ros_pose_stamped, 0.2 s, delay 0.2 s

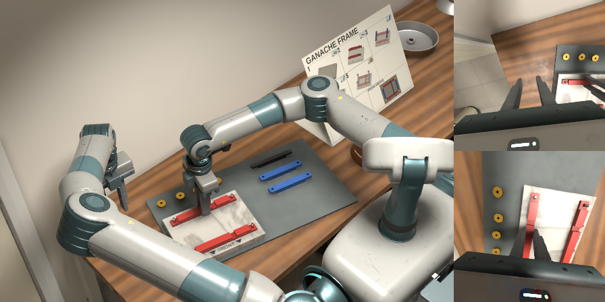R 624 25 47, 0 0 -100, -97 24 0, 20. L 717 240 136, 0 0 -100, -10 -100 0, 38. Base. Camera -298 698 1413, 54 -45 -71, -67 -75 -3
right_pose: {position: {x: 0.6238, y: 0.0250, z: 0.0474}, orientation: {x: 0.614, y: -0.789, z: 0.002, w: 0.001}}
right_gripper: {position: 0.0195}
left_pose: {position: {x: 0.7169, y: 0.2403, z: 0.1360}, orientation: {x: 0.999, y: -0.048, z: -0.002, w: 0.001}}
left_gripper: {position: 0.0376}
base: {forward: 0.0000, left: 0.0000, turn_left: 0.000}

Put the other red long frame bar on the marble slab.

right_pose: {position: {x: 0.6241, y: 0.0250, z: 0.0458}, orientation: {x: 0.614, y: -0.789, z: 0.001, w: -0.001}}
right_gripper: {position: 0.0315}
left_pose: {position: {x: 0.7168, y: 0.2402, z: 0.1361}, orientation: {x: 0.999, y: -0.048, z: -0.002, w: 0.001}}
base: {forward: 0.0000, left: -0.0001, turn_left: 0.000}
